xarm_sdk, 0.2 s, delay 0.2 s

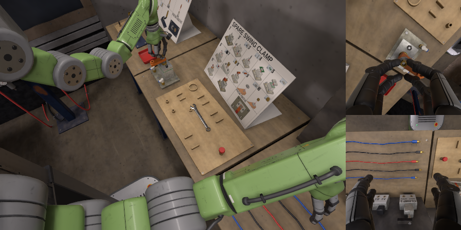R 561 -319 270, 0 0 -100, 0 100 0, 126, tips 18 -74 147, 18 74 147, -18 74 147, -18 -74 147. L 537 485 145, 0 0 -100, -83 -56 0, 10, tips 19 13 146, 18 -13 146, -18 -9 145, -18 9 145. Base. Camera 299 -316 817, 15 53 -83, 88 -46 -14
right.set_servo_cartesian([560.9, -319.5, 269.7, -180.0, -0.1, 180.0])
right.set_gripper_position(850)
right.move_thumb(18.4, -73.8, 146.7)
right.move_index(18.4, 73.7, 146.7)
right.move_middle(-18.4, 73.7, 146.7)
right.move_ring(-18.4, -73.7, 146.7)
left.set_servo_cartesian([537.1, 484.7, 144.5, -179.9, -0.2, -56.3])
left.set_gripper_position(65)
left.move_thumb(19.0, 12.9, 145.9)
left.move_index(18.4, -12.8, 146.4)
left.move_middle(-18.4, -9.1, 144.8)
left.move_ring(-18.4, 9.3, 144.8)
base.move(0.0, 0.0, 0.0)

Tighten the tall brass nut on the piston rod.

right.set_servo_cartesian([560.8, -319.4, 269.8, -179.9, -0.2, 180.0])
left.set_servo_cartesian([554.1, 486.3, 144.8, -180.2, 0.2, -113.3])
left.set_gripper_position(0)
left.move_thumb(18.9, 3.4, 141.9)
left.move_index(18.4, 1.7, 140.1)
left.move_middle(-18.4, 1.4, 140.8)
left.move_ring(-18.4, -1.2, 140.8)
base.move(-0.1, -0.1, 0.0)
